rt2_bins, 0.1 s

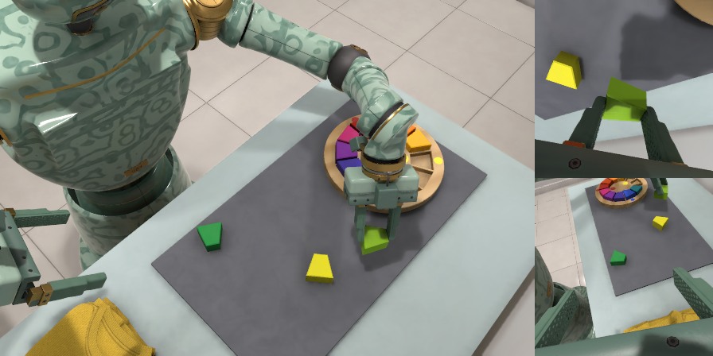R 444 -187 1012, 8 77 -63, 100 -6 5, 110. L 649 219 858, 36 -26 -90, 59 81 0, 43. Base. Camera 825 -171 1600, -43 36 -83, 64 77 0

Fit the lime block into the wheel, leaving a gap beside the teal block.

0 128 128 128 128 128 128 0 127 133 129 128 128 143 174 128 128 128
